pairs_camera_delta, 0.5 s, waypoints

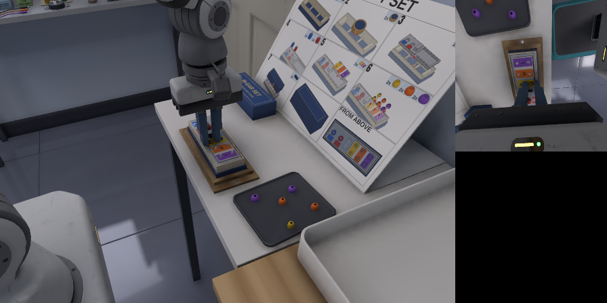R -32 -28 611, 3 77 64, -92 28 -29, 12. Camera 417, -2 -77 -64

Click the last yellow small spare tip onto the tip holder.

position x=+20 y=-1 z=-38 rotation rx=+0.0 ry=-0.7 rz=-0.6 grip=+6
